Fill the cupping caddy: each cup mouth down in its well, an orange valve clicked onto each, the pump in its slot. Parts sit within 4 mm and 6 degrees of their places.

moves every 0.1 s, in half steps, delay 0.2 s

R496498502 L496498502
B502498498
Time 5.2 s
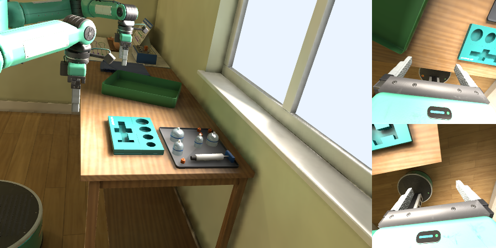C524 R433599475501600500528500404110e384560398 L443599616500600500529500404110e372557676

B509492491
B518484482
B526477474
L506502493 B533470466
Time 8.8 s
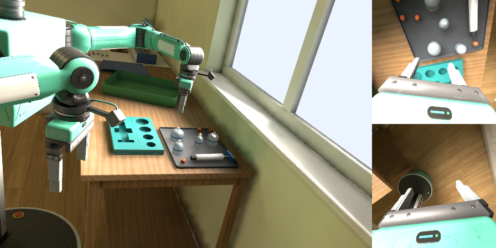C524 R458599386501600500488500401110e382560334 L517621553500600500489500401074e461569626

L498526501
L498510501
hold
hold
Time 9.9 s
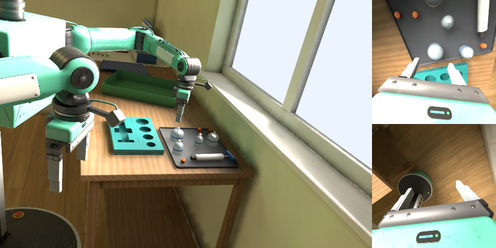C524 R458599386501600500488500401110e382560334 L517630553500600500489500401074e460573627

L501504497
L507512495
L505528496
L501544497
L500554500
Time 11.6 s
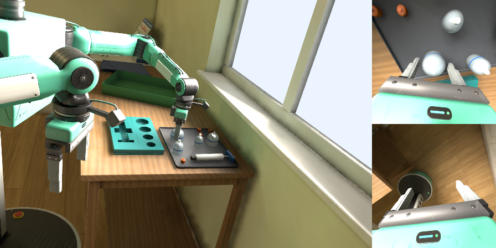C524 R458599386501600500488500401110e382560334 L519650552500600500489500401062e462580625

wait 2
L499482503
L495466504
L479464511
L459468521
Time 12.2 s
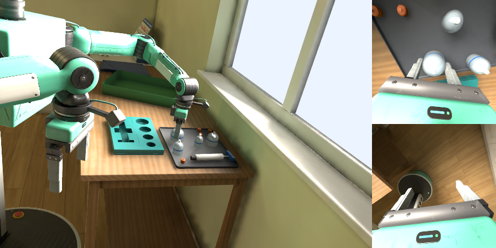C524 R458599386501600500488500401110e382560334 L519650552500600500489500401057e462580625

L437478535
L415486546
L402492551e425492559
L400494552e420488557
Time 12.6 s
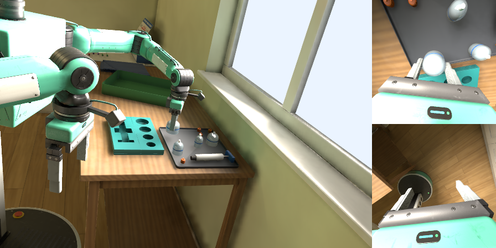C524 R458599386501600500488500401110e382560334 L510643557500600500489500401057e456578631

L410498548
L420500542
L434498534
L449498528
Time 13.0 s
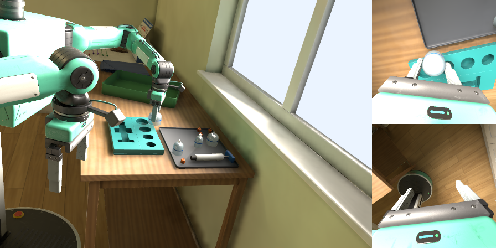C524 R458599386501600500488500401110e382560334 L490642568501600500489500401057e438576644

L466500518
L480502510
L491502504
hold
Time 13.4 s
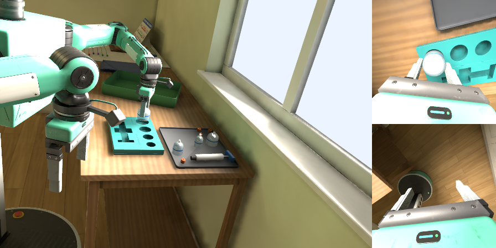C524 R458599386501600500488500401110e383560334 L479642574500600500489500401057e426576650

hold
hold
L499500498
L501502497
L500502496
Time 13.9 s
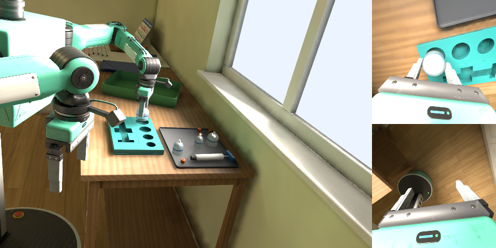C524 R458599386501600500488500401110e383560334 L478642574500600500489500401057e425576650

L500502496
L499506498
L500508500
L498510501
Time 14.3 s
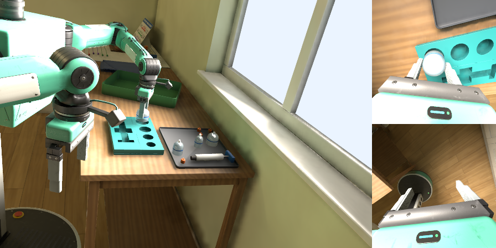C524 R458599386501600500488500401110e383560334 L478643573500600500489500401057e426576650

L498510501
L498508501
L498508501
L498510501
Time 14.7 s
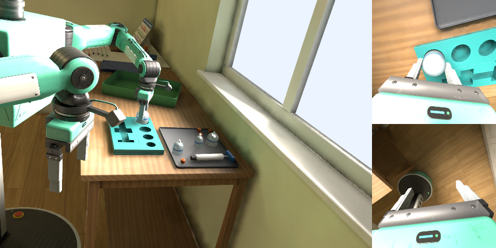C524 R458599386501600500488500401110e383560334 L478646573500600500489500401057e427577649

L498510501
L497510499
L497508499
L498508501
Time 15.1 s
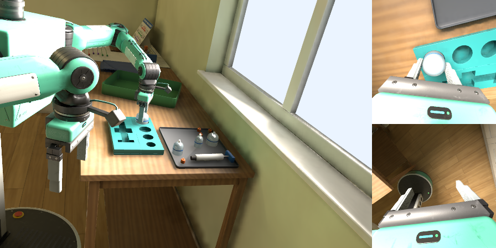C524 R458599386501600500488500401110e383560334 L478648573500600500489500401057e427578649

L498508501
L500506500
L500504500
L498498501
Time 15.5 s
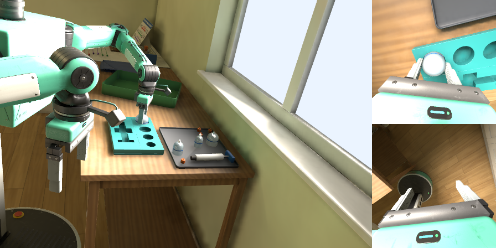C524 R458599386501600500488500401110e383560334 L478650573500600500489500401057e427578649

hold
hold
hold
hold
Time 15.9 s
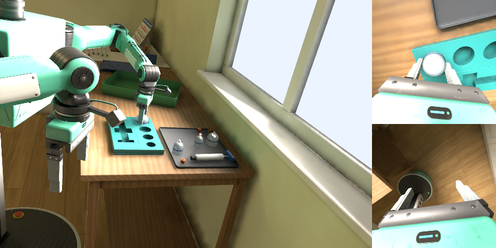C524 R458599386501600500488500401110e383560334 L478650573500600500489500401057e427578649

hold
L500500500500500500510
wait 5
L502480499
L512462497
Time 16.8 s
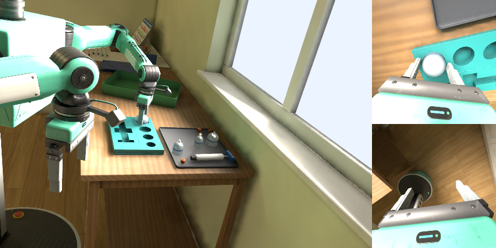C524 R458599386501600500488500401110e383560334 L478650573500600500489500401067e428578649

L538452493
L566452486500498500500
L591462480500494500500
L607474477499492498500
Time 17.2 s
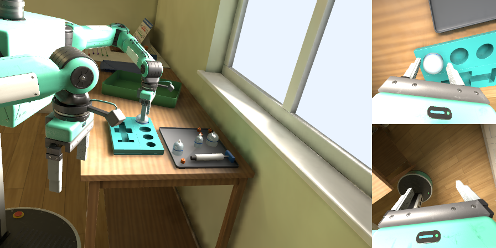C524 R458599386501600500488500401110e383560334 L482644572500600500489500401067e430577648

L614486477499494498500e580492452
L616492476500494500500
L618496477501494497500
L614500477501494497500
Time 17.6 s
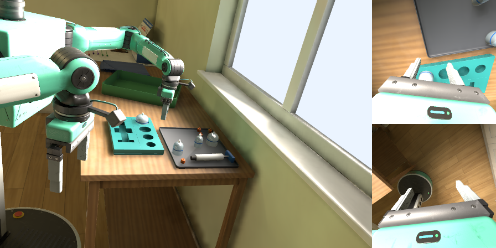C524 R458599386501600500488500401110e383560334 L502638568500600500493500400067e446576639

L614500477
L614500477e572500423
L603500481e561498427
L589498485e552498431
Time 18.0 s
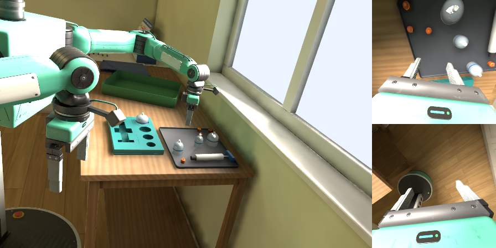C524 R458599386501600500488500401110e382560334 L531637562500600500498500400067e462577625

L573498487
L556498490
L539502495
L524500496
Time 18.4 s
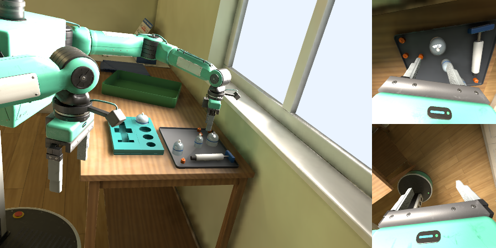C524 R458599386501600500488500401110e382560334 L551637558500600500498500400067e474576610

L511500500
hold
hold
hold
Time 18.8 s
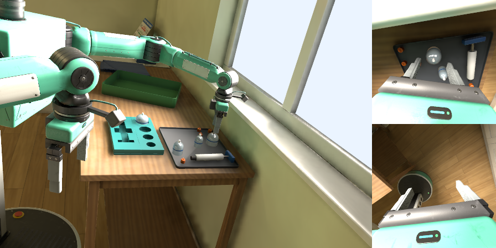C524 R458599386501600500488500401110e382560334 L557637556500600500498500400067e477577604

hold
hold
L497498503
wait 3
L498516501
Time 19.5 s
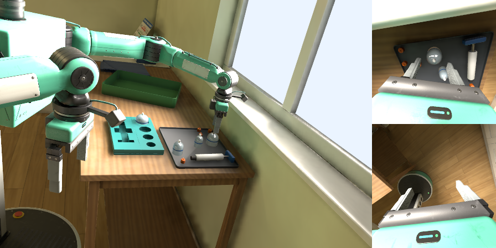C524 R458599386501600500488500401110e382560334 L557637557501600500498500400067e477577605

L498536501
L498548501
L496548502
L496536502
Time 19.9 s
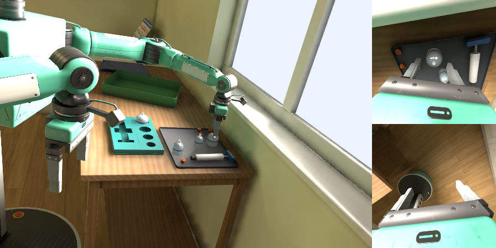C524 R458599386501600500488500401110e382560334 L557641557501600500498500400067e477579604

L496524502
L498510501
hold
hold
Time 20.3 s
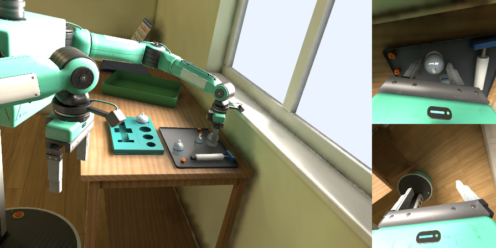C524 R458599386501600500488500401110e382560334 L557650557500600500497500400067e477583604

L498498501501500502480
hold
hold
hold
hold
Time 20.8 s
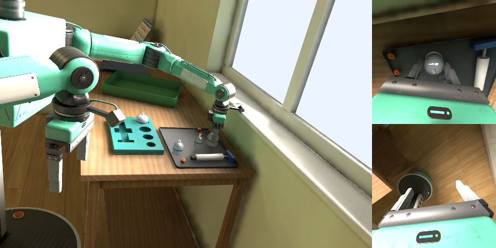C524 R458599386501600500488500401110e382560334 L557650557500600500497500400049e477583603

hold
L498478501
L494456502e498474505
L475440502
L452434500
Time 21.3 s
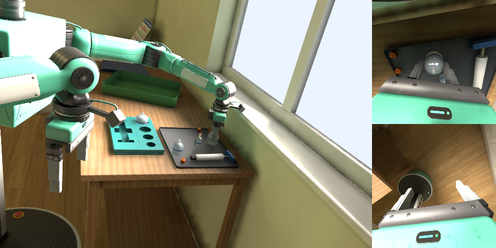C524 R458599386501600500488500401110e382560334 L557647557500600500497500400049e477583603

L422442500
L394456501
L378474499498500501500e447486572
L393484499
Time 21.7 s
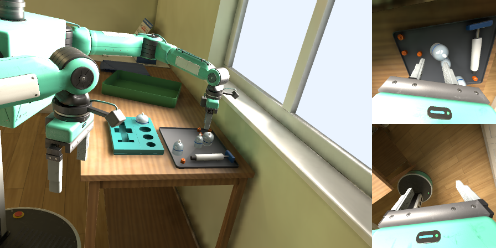C524 R458599386501600500488500401110e382560334 L544635557500600501497501400047e472576612

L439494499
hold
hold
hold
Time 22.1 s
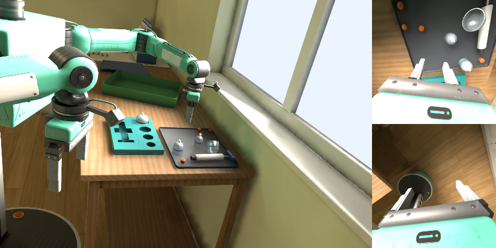C524 R457599386501600500488500401110e382560334 L527632556501600500497500400047e463574624

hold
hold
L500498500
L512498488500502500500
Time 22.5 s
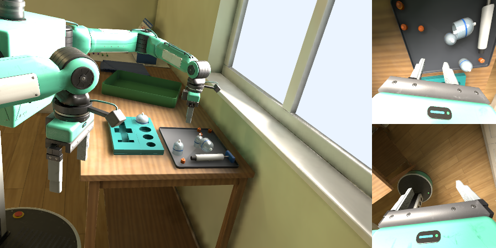C524 R458599386501600500488500401110e382560334 L527632556500600500497500400047e463574624

L525500477500508504516
L526500474502526514500
L523498477504546524500
L518496482508556529500
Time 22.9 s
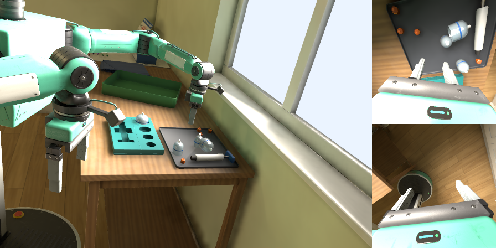C524 R458599386501600500488500401110e382560334 L531632553497600500492500400057e466574621

L515496485512556530500
L516496487514558529500
L517496489518560527500e545484405
L520496490521560526500e541464401
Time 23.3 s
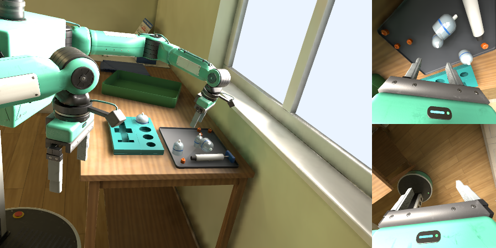C524 R458599386501600500488500401110e382560334 L535632549479597510458500409063e476574606

L523494488523556523500e535458397
L532496483520546516500e530476399
L539504475517536510500e523498399
R499498503 L542518470509520505500
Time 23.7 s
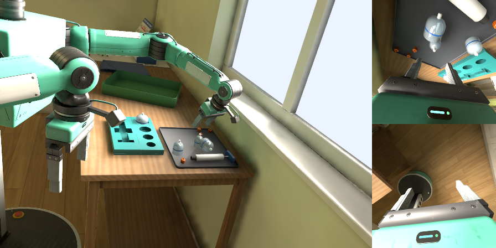C524 R458599386501600500488500401110e382560334 L540631546470587539420499440063e485568585

L536530472
L519532483
L505524496
L499512503
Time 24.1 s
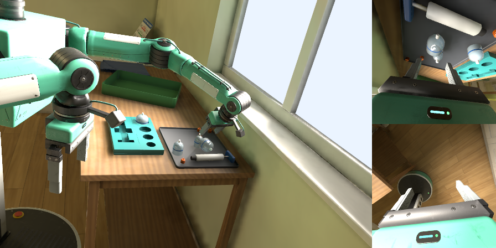C524 R458600386501600500488500401110e382560334 L549636539472584547413499450063e488570566

hold
hold
L496508502
L497520503
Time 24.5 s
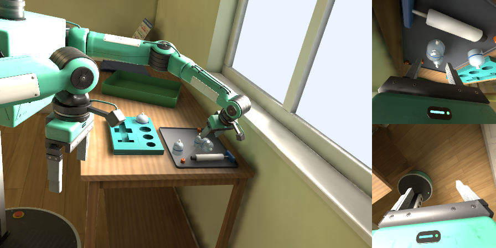C524 R458599386501600500488500401110e382560334 L549639539473584547413500450063e489573564

L498530505
L497536503
L498538501
L498536501
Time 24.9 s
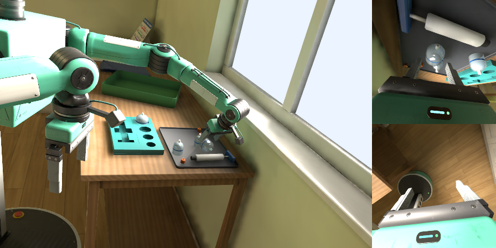C524 R458600386501600500488500401110e382560334 L549643539473584547413500450063e489575564

L496526502
L497516503
L499506503
hold
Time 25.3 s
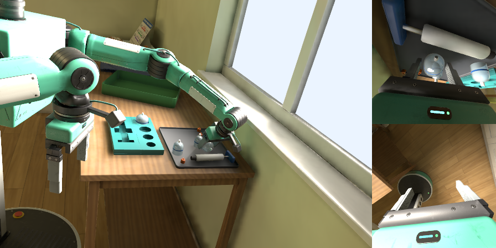C524 R458600386501600500488500401110e382560334 L549651539473584547413500450063e489580563

hold
L496498502502500499482
hold
hold
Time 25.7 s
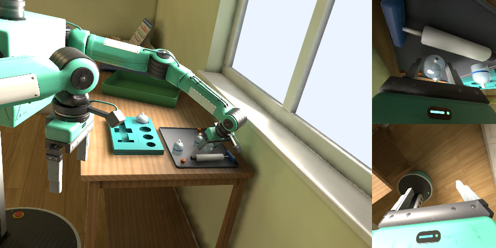C524 R458600386501600500488500401110e382560334 L549652539473584547413500450063e488581562

hold
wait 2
L499480503
L499458503e500474500
L499438503
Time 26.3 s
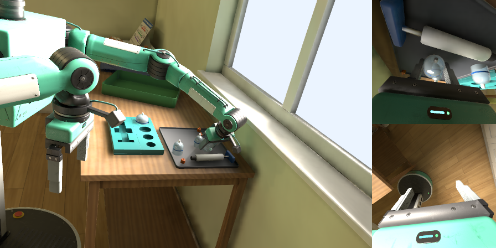C524 R458600386501600500488500401110e382560334 L549652539473584548413501450049e489581562

L496428502
L493434505
L489450511497500499500
L476474521492502497500
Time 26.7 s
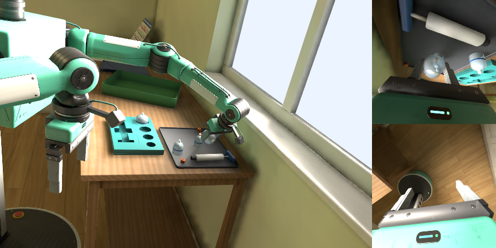C524 R458599386501600500488500401110e382560334 L549640539473584548413501450049e489574564

L463488531486502493500
L461498531472502485500e475482608
L467500525459504480500e462488622
L472502516453506476500e450498625
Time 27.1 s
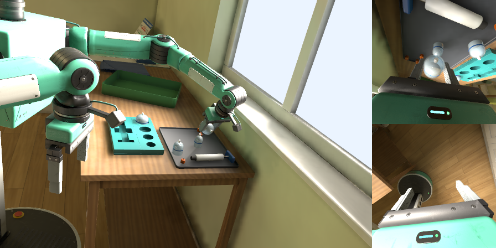C524 R458600386501600500488500401110e382560334 L545633543477587544412501452049e486568578

L473502513451506475500
L475500513450506478500
L475500513450506478500
L475502513450506478500
